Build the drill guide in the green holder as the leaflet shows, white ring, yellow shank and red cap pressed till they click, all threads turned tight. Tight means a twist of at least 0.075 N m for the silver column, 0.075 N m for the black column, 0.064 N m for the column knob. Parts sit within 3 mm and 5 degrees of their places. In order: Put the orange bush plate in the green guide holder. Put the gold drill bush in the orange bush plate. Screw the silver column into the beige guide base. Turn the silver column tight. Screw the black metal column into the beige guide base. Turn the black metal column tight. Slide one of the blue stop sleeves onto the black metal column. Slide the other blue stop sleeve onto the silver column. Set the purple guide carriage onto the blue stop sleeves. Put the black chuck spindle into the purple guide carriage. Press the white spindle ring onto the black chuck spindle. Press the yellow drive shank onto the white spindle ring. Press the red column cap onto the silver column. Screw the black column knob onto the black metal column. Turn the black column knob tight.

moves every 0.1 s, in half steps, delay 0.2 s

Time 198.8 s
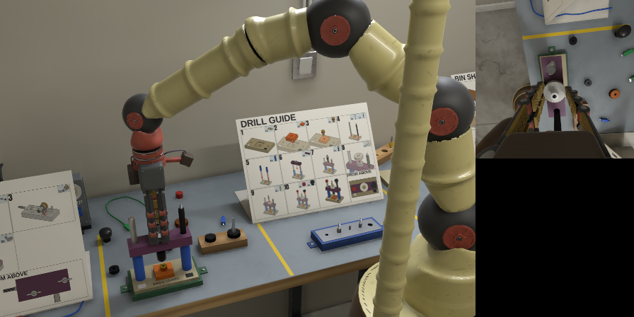C526 R450658471500600500474500597043e542543448

hold
hold
hold
hold
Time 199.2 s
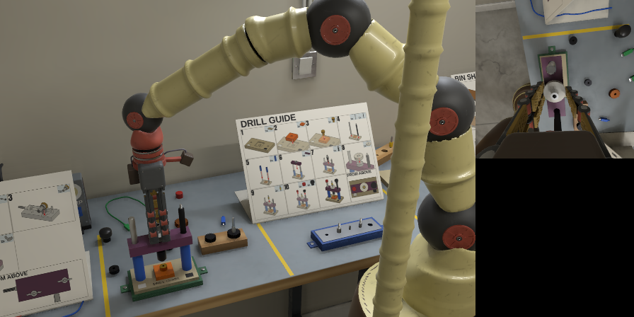C526 R450657471500600500474500597046e542542448

R502500500
hold
hold
hold
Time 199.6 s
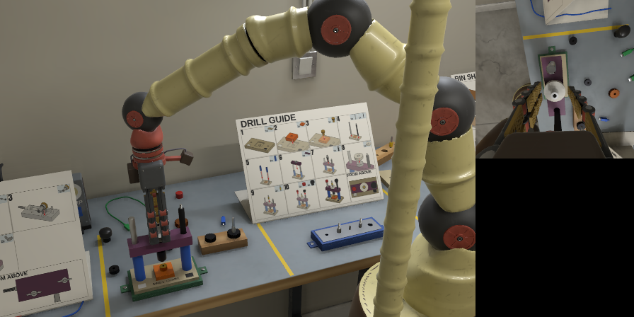C526 R450657471500600500474500597056e542542448

R504488498
R504476498
R502456498
R504438502502500502500
R517418519503502510500
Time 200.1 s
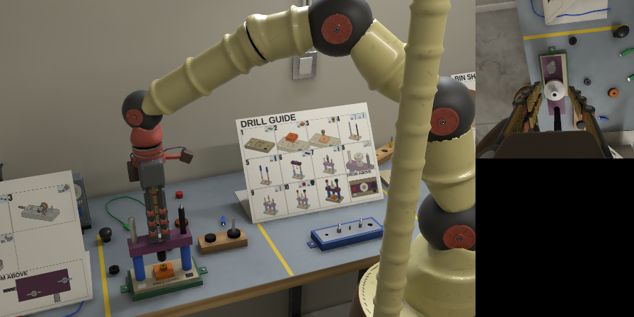C526 R450655471500600500474500597056e543542448

R534404540507506518500
R553406563511508527500
R566422577513510531500
R576448592513512529500
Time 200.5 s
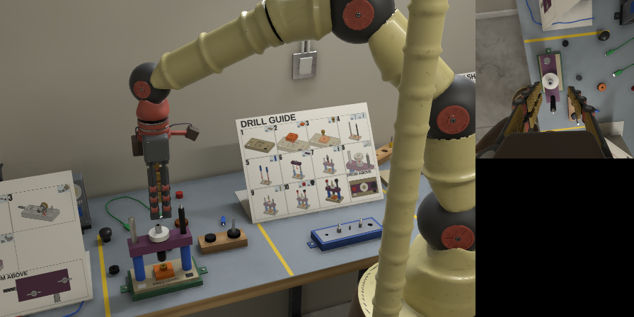C526 R453640475493600503476496597056e554535447

R579468598511514525500
R581480600509514514500
R583482600508514504500
R585480600506514498500
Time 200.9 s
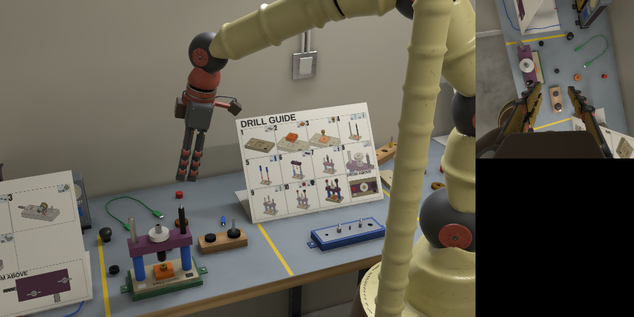C526 R468628494473595512487484598056e577528444

R587478600506516496500
R591478599506516494500
R591480599504514494500
R591482599504514494500
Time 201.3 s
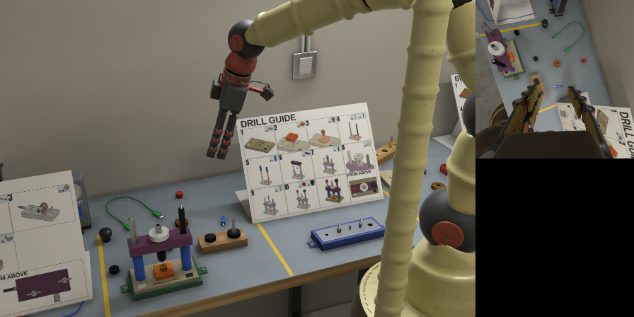C526 R486624515472594519497480598056e586526444

R591482599504516494500
R591480597504516494500
R591478597506516496500
R593478597506516496500
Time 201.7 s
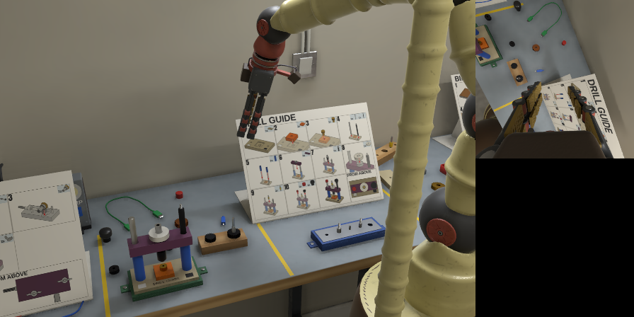C526 R505621537477594523507478597056e589526446

R595480597504516494500
R595480595504514494500
R595482595504514494500
R596482593504516496500
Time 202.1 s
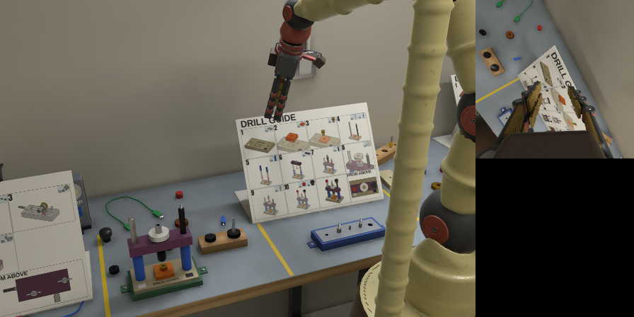C526 R524616557481594528517475595056e590526451

R598482593504516496500
R600486591504516496500
R602492591504514494500
R602496589504514496500
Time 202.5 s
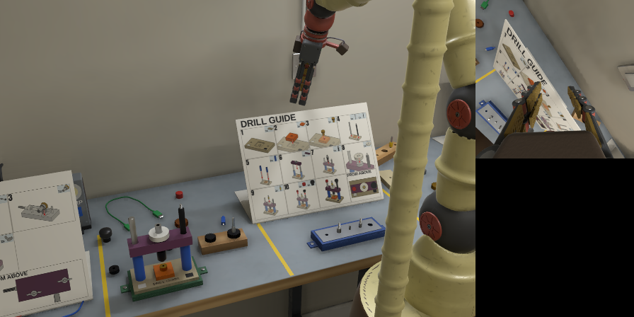C526 R544613577486594532526473593056e590527459

R602502587504516496500
R602518583504516496500
R598536579504514496500
R595556573502512496500
